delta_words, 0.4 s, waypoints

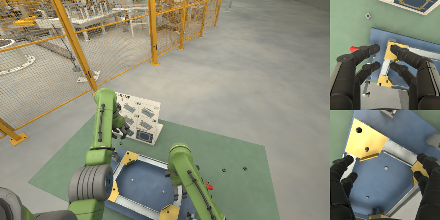R 52 689 215, 0 100 0, 19 0 -98, 113, tips 18 -64 147, 18 65 147, -18 65 147, -18 -64 147. L -243 601 425, 0 100 -1, 99 0 -11, 17, tips 18 17 146, 18 -17 146, -18 -16 146, -18 17 146. Base. Camera 1677, 0 70 71, 100 0 0

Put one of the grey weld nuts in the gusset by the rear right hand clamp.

R right 36 down 7 away 93 tipaway 0 close 24t500510500i500484500m500483500r500518500 L down 1 away 1t500501500i500499500m500499500r500500500 B500500500
